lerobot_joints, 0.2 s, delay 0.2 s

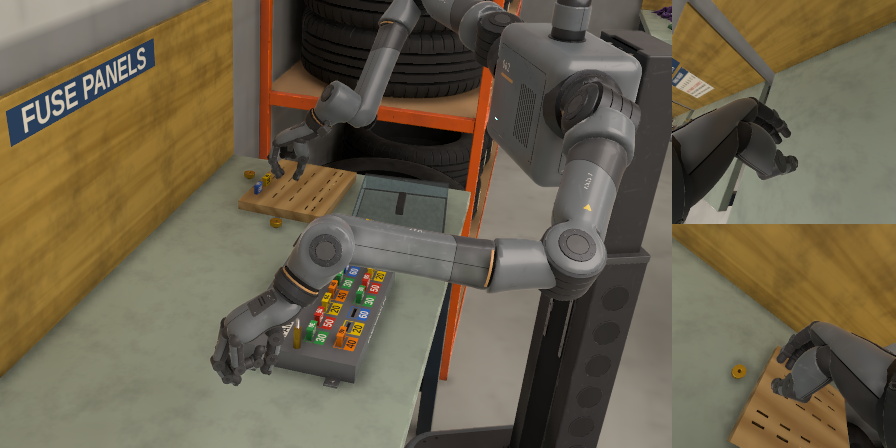R joints 83 90 -124 125 21 -51 117, 516 -343 123, 3 -1 -100, 89 -46 3, 24, tips 16 26 123, 25 67 125, 6 67 124, -13 40 66. L joints 28 56 -22 85 43 -63 29, 667 436 168, -1 1 -100, -98 -17 1, 30, tips 17 -24 124, 26 -70 125, 6 -70 124, -13 -40 67. Torso joints 755. Base. Camera 739 1327 872, -18 -87 -46, -98 18 5
{"right_j1.pos": 82.8, "right_j2.pos": 90.3, "right_j3.pos": -123.6, "right_j4.pos": 125.1, "right_j5.pos": 21.5, "right_j6.pos": -51.1, "right_j7.pos": 116.8, "right_grip.pos": 25, "right_thumb_x.pos": 16.4, "right_thumb_y.pos": 26.4, "right_thumb_z.pos": 123.2, "right_index_x.pos": 25.4, "right_index_y.pos": 67.2, "right_index_z.pos": 124.5, "right_middle_x.pos": 5.6, "right_middle_y.pos": 67.0, "right_middle_z.pos": 124.5, "right_ring_x.pos": -13.1, "right_ring_y.pos": 40.0, "right_ring_z.pos": 66.4, "left_j1.pos": 28.4, "left_j2.pos": 55.8, "left_j3.pos": -21.9, "left_j4.pos": 84.6, "left_j5.pos": 43.3, "left_j6.pos": -63.1, "left_j7.pos": 29.0, "left_grip.pos": 32, "left_thumb_x.pos": 16.9, "left_thumb_y.pos": -23.5, "left_thumb_z.pos": 123.6, "left_index_x.pos": 25.7, "left_index_y.pos": -70.4, "left_index_z.pos": 124.7, "left_middle_x.pos": 5.6, "left_middle_y.pos": -70.1, "left_middle_z.pos": 124.2, "left_ring_x.pos": -13.1, "left_ring_y.pos": -40.3, "left_ring_z.pos": 66.6, "t1.pos": 754.6, "forward.pos": 0.0, "left.pos": 0.0, "turn_left.pos": 0.0}

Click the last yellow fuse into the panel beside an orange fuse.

{"right_j1.pos": 79.9, "right_j2.pos": 94.7, "right_j3.pos": -122.3, "right_j4.pos": 113.2, "right_j5.pos": 25.6, "right_j6.pos": -37.4, "right_j7.pos": 107.7, "right_grip.pos": 25, "right_thumb_x.pos": 16.4, "right_thumb_y.pos": 26.5, "right_thumb_z.pos": 123.2, "right_index_x.pos": 25.6, "right_index_y.pos": 67.5, "right_index_z.pos": 124.4, "right_middle_x.pos": 5.6, "right_middle_y.pos": 67.7, "right_middle_z.pos": 124.4, "right_ring_x.pos": -13.3, "right_ring_y.pos": 40.1, "right_ring_z.pos": 65.7, "left_j1.pos": 28.4, "left_j2.pos": 55.8, "left_j3.pos": -21.9, "left_j4.pos": 84.6, "left_j5.pos": 43.3, "left_j6.pos": -63.1, "left_j7.pos": 29.0, "left_grip.pos": 32, "left_thumb_x.pos": 17.0, "left_thumb_y.pos": -23.2, "left_thumb_z.pos": 123.6, "left_index_x.pos": 25.4, "left_index_y.pos": -70.6, "left_index_z.pos": 124.8, "left_middle_x.pos": 5.6, "left_middle_y.pos": -70.3, "left_middle_z.pos": 124.3, "left_ring_x.pos": -13.1, "left_ring_y.pos": -40.3, "left_ring_z.pos": 66.7, "t1.pos": 754.6, "forward.pos": 0.0, "left.pos": 0.0, "turn_left.pos": 0.0}
